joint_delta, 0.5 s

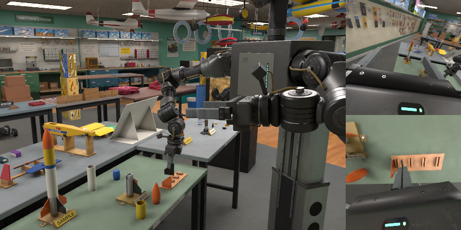R joints 69 57 -121 120 -50 -43 0, 334 -383 106, 14 -10 -98, -58 -82 0, 1. L joints 4 52 26 135 -51 0 -101, 481 313 538, 74 -67 -7, -67 -74 -4, 110. Torso joints 869. Base. Camera 747 910 668, -31 -93 -22, -95 32 0

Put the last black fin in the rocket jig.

R607437552442372637615499 L499500501501500500500500 B500500500
